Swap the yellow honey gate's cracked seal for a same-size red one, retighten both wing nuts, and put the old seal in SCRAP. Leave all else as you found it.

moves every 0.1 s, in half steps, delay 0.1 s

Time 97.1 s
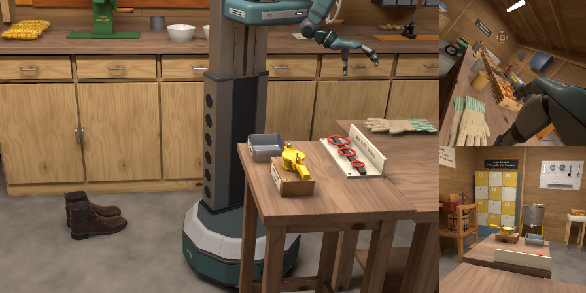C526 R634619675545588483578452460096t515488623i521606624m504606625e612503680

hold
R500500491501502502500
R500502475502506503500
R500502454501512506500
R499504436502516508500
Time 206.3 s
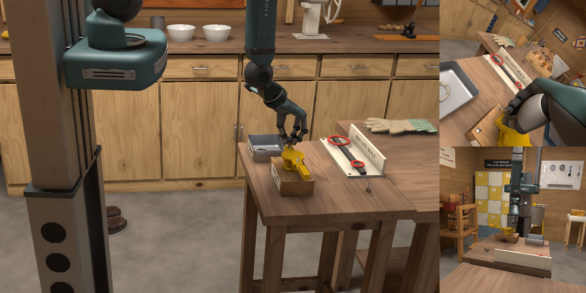C526 R554641557500600500595500530004t515537624i521554625m504558625e517501541

hold
R500502500
hold
hold
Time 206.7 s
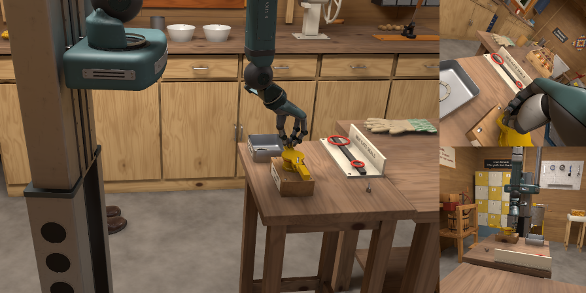C526 R554642557500600500595500530004t515537624i521555625m504558625e517502541

Rt500508497i500495498m500495498
Rt500503499i500498499m500498499
R499498498t500499500i500501500m500501500
Rt500497500i500503500m500504500
Rt500495500i500505500m500505500
Rt500489500i500514500m500511500
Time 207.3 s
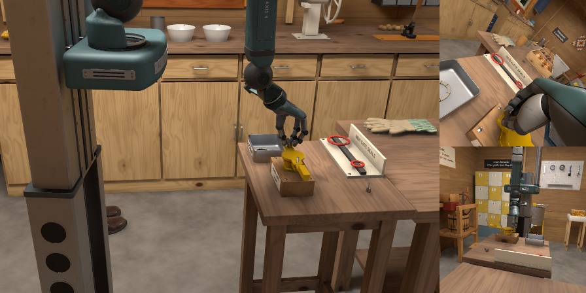C526 R554642557500600500595500530009t515534624i521557625m504561625e517502541

Rt500491500m500508500
Ri500507500m500504500
hold
hold
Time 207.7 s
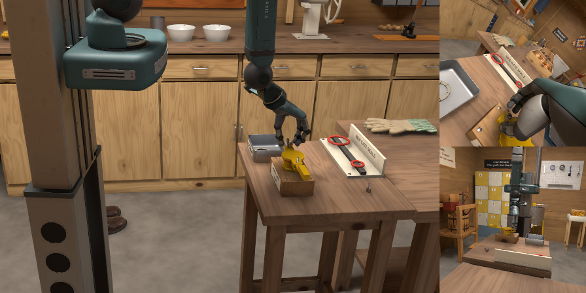C526 R554642557500600500595500530029t515525624i521569625m504569625e517502541

hold
R500498500
R500496500
R500492500
R500486500
R500476500
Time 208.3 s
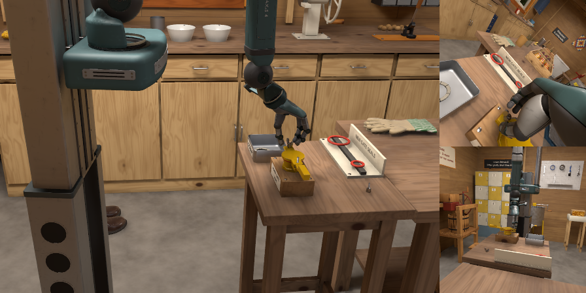C526 R554641557500600500595500530029t515525624i521569625m504569625e517501541

R503468498
R514466492500502500500
R529470486500506500500
R554488477500508500500
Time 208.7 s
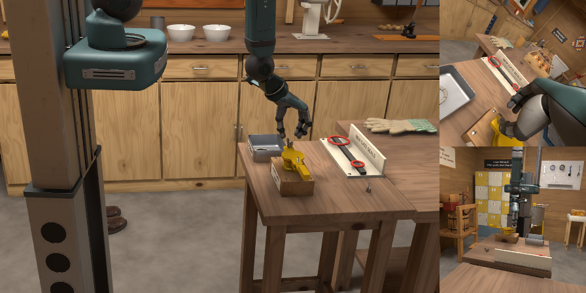C526 R555635556500600500596500529029t515525624i521569625m504569625e514495540

R573508471500510500500
R582522466500512500500
R582530463500512500500
R581536461500512500500
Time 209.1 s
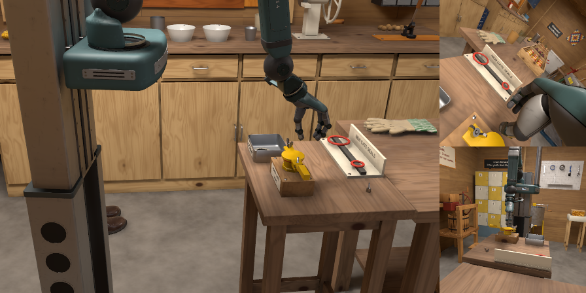C526 R569635550500600500598500522029t515525624i521569625m504569625e517498535

R580540462500510500500
R581542464500510500500
R579544465499508498500
R576546464499508498500
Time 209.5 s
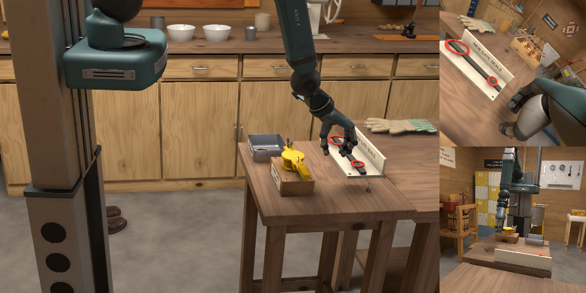C526 R586644543499600500599501514029t515525624i521569625m504569625e524510530

R571546467501508497500
R560542471501506497500
R547536478499504498500
R531528485
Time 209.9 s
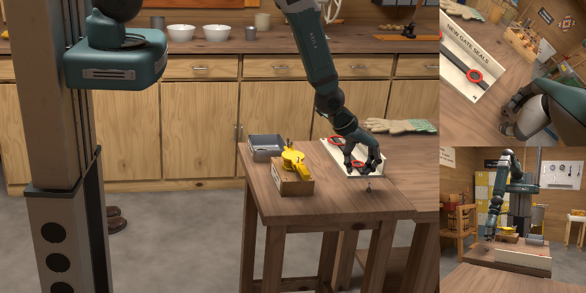C526 R601654536499600500600501509029t515525624i521569625m504569625e528525526

R517520490500502500500
R509510495
R503504498
hold
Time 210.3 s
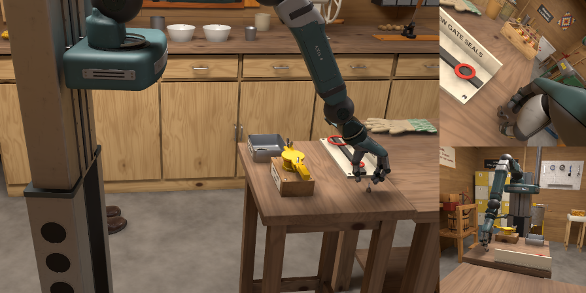C526 R606658534499600500600501507029t515525624i521569625m504569625e529532525

hold
R507508505
R515518510
R515528510500498500500
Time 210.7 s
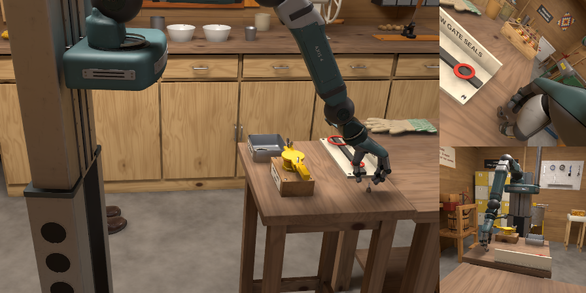C526 R607659534499600500600501507029t515525624i521569625m504569625e530533525

R510534506
R505528502
R503518501
R500508500
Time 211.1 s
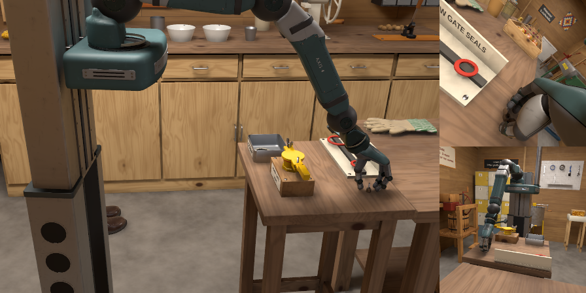C526 R609665536499600500600501508029t515525624i521569625m504569625e530541526

hold
hold
Rt500505500i500495500m500495500
hold
Ri500495500m500495500
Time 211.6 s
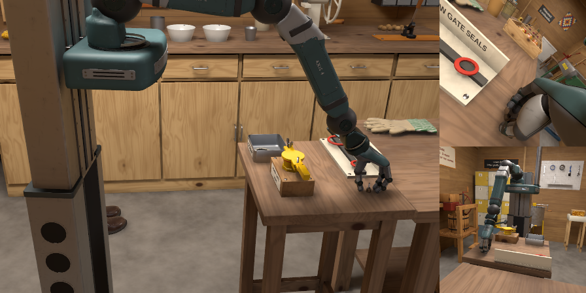C526 R609666536500600500600501508027t515526624i521568626m504568625e530542526

Rt500504500i500494500m500495500
Ri500494500m500495500
Rt500503500i500494500m500495500
Rt500503500i500494500m500495500
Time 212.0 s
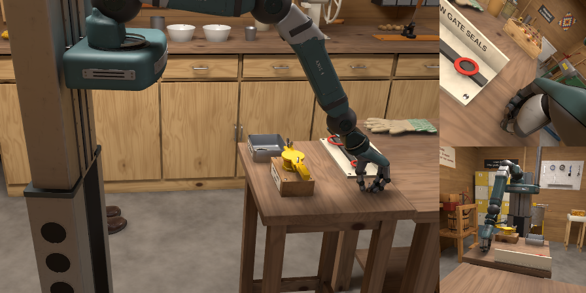C526 R609666536500600500600500508015t515531624i521561626m504561625e530542526

Rt500504500i500494500m500495500
Rt500504500i500493499m500495500
Rt500499500i500498499m500494500
Rt500505498i499495498m500499499
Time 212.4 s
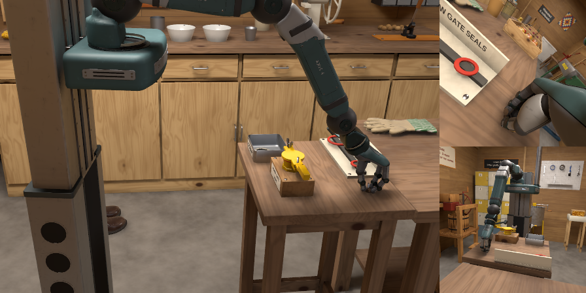C526 R609666536500600500600500508007t515533625i522556626m504555626e530542526

Rt501511496i499493497m500499498
R500500500t501516495i499491497m500498498
R500492500
R497484499t501508498i499495498
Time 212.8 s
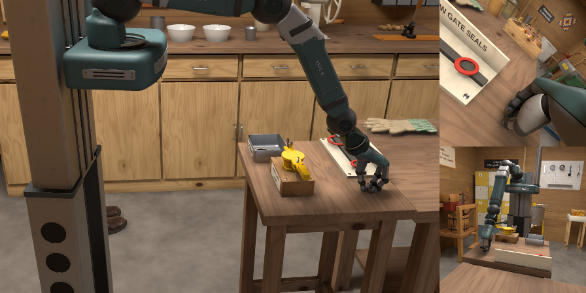C526 R609666536499600500600501508005t515534624i521553625m504555625e530542526

R486472499
R471466498m501495497
R455458498
R439454497
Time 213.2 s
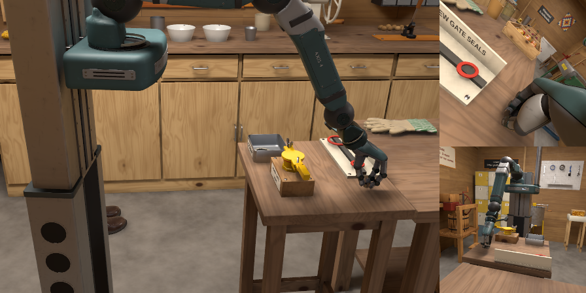C526 R606661536500600500600500508005t516535624i521553625m504555626e530534526

R430452498
R423452497t500510497i500494498
R418452498500498500500t500512496
R417454496i500493498m500495498
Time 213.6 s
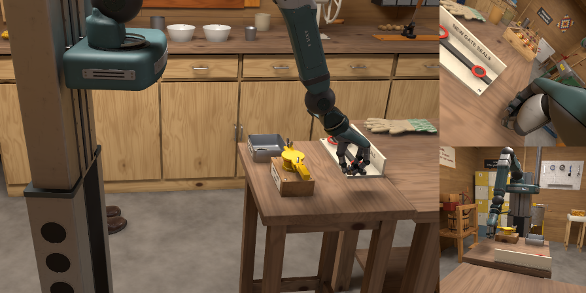C526 R591651535500600500600500508005t516534624i521553625m504555625e527518526

R416456497
R416460497
R418464498
R423470497
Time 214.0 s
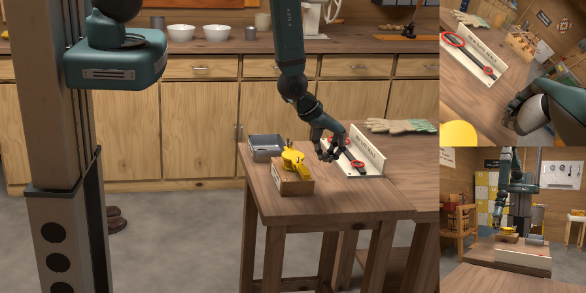C526 R573641534501600500600499509004t515535624i522553626m504556625e522504526

R435480498499498503500
R446490498
R465500499t500510497i499495498
R481508499500500500500t500508498i499496498
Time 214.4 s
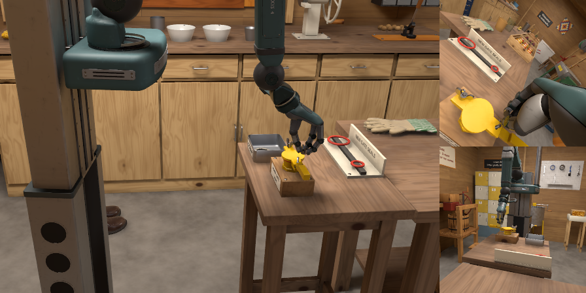C526 R559636534500600500600500510004t515535624i522553626m504556625e518497526

hold
hold
R500500500m500496498
hold
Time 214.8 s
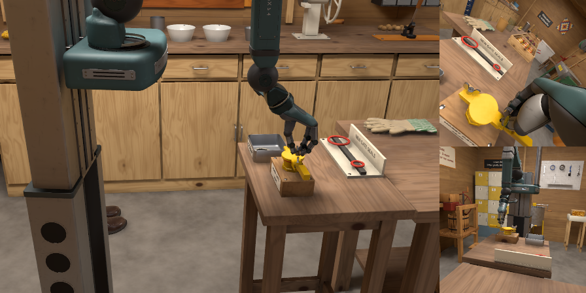C526 R556638534500600500599500510005t515534624i521553625m504555625e518497526

hold
R503504501
R504508503
R502510503
R501510502
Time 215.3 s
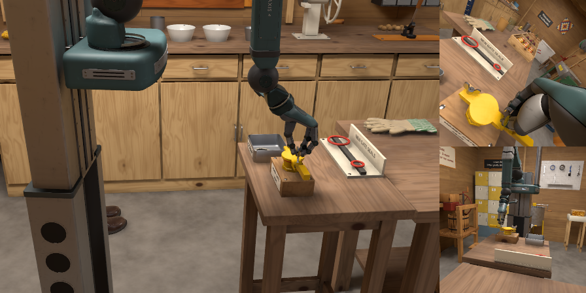C526 R557638534500600500599500510005t515535624i521553625m503555625e519498526

R500512500
R499512498
R499510498
R500508500
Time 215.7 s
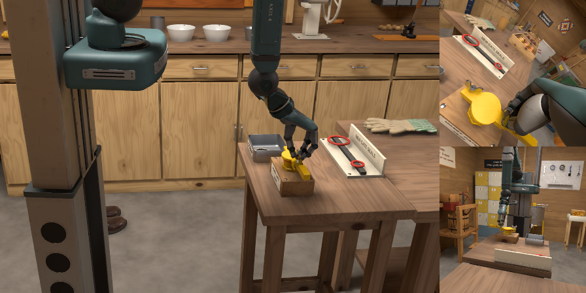C526 R557641534500600500599500510005t515535624i521553625m503555625e520500526

hold
R500502500
hold
hold
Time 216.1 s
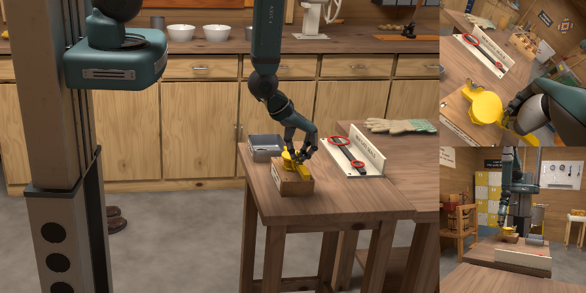C526 R557642534500600500599500510005t515535624i521553625m503555625e520502526

Rt499506498i500497499
Rt500502500i500499500m500499500
R500498500t500499500i500501500m500501500
Rt500497500i500503500m500503500
Rt500495500i500505500m500505500
Rt500486500i500518500m500515500
Rt500491500i500515500m500513500
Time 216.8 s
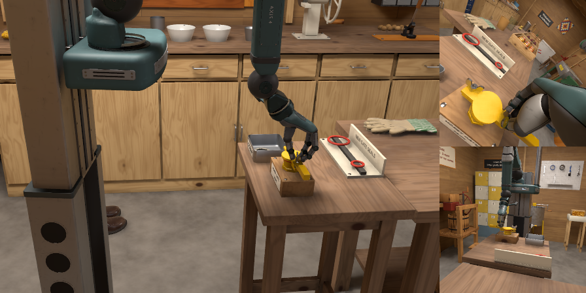C526 R557642534500600500599500510011t515531624i521557625m503559626e520502526

Rm501508500
Ri500502500
hold
hold
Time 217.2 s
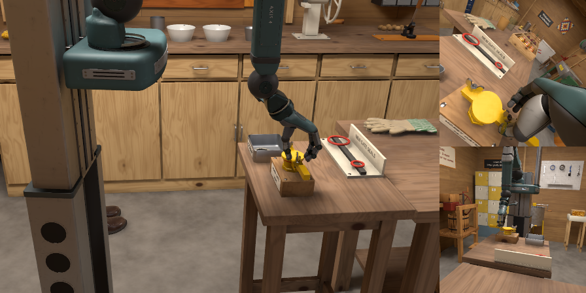C526 R557642534500600500599500510034t515522624i521571626m504571626e520502526

R500498500
R500496500
R500492500
R500486500
R500476500
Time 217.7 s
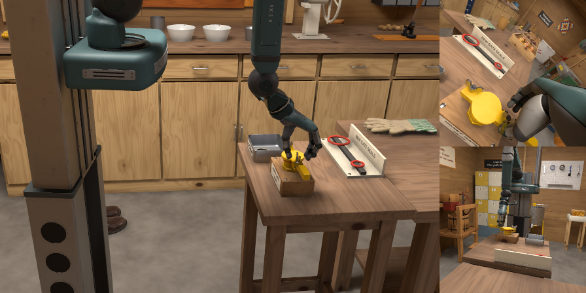C526 R557641534500600500599500510034t515522624i521571626m504571626e520501526

R499470498
R494478494501500493500
R494486490501502486500
R489492485503504480500
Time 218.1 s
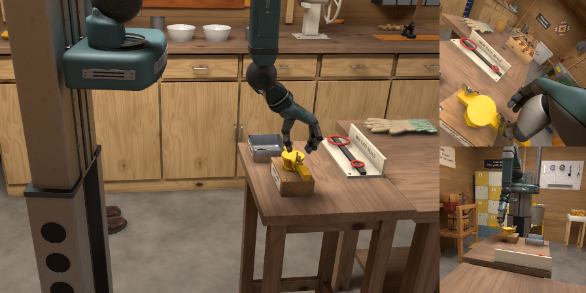C526 R556636533504600500599496510034t515522624i521571626m504571626e518496526

R488492482502504476500
R487492480501504474500
R487492480502506476500
R488494484502504478500
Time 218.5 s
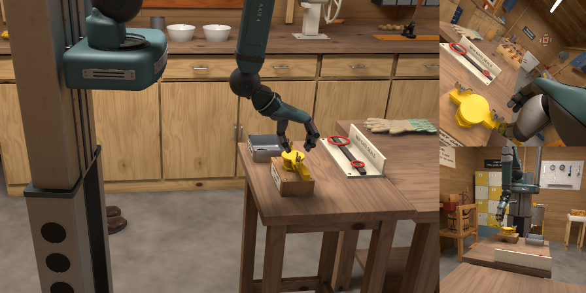C526 R555634530521598501598479506033t515522624i521571626m504571626e519499524

R492494486500502484500
R495498491500502491500
hold
hold
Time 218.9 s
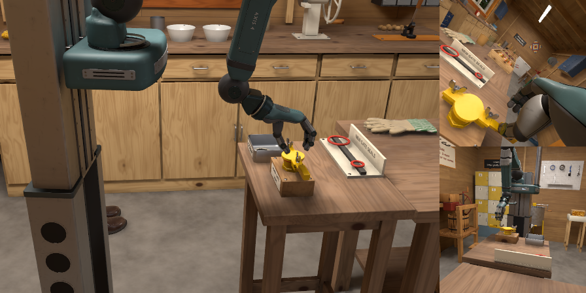C526 R553633527531595501595469504033t515522624i521571626m504571626e522503522

hold
Ri500501500
Rt515505500i500510501m500505501
Rt540526492i502535497m500526503
Rt550546477i504559482m500557495
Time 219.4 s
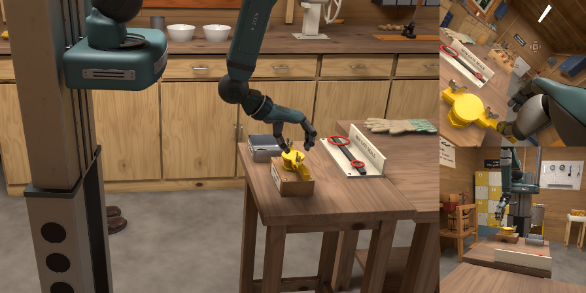C526 R554633527531595501595469504036t525525625i521578626m504575627e522504522

Rt534559462i505555474m500569479
Rt500560456i503530480m500551475
Rt486539471i501511490
Rt489514490i500505495m500505495
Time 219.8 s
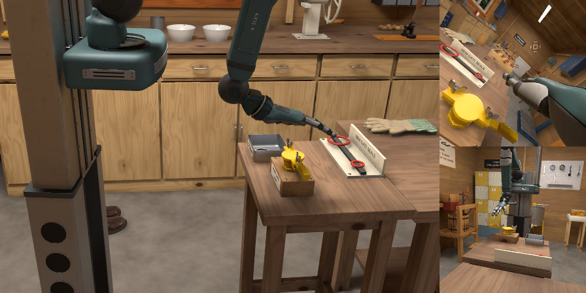C526 R554633527531595501595469504033t568595579i526637603m504649608e522504522

Rt496499503i497494506m500494506
Rt498485510i491463524m499456521
Rt489472513i491430526m500411506
Rt477461507i495422513m502408467
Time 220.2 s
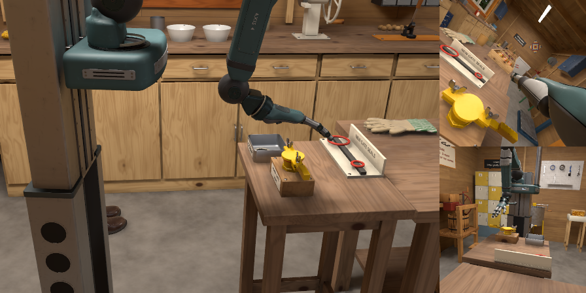C526 R554633527531595501595469504011t557593584i519617619m503621624e522504522

Rt468459495i499450501m503444449
Rt477471493i501476496
Rt488484496i501494499
Rt495494498i500497499m500499496
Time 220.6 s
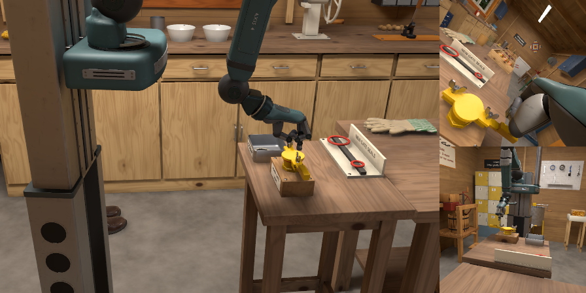C526 R554633527531595501595469504000t525549582i516552626m506544577e522504522

R502500503t497496498
R514508513500498500500i500497499
R528518521500494500500
R530528525500494500500
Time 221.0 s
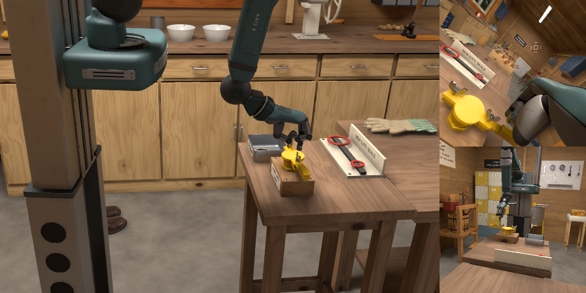C526 R556634529531595502595469506000t522544580i517550625m506543575e522504523

R523534521i500499500
R511530512500498500500
R505522504
hold
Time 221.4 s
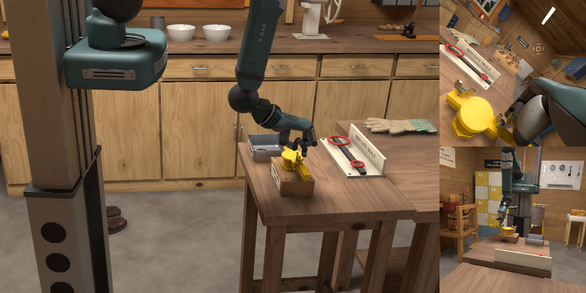C526 R560640532530595503595470508000t521544580i517549625m506543575e524510526

hold
hold
R493500488500502500500
R486500478500506500500
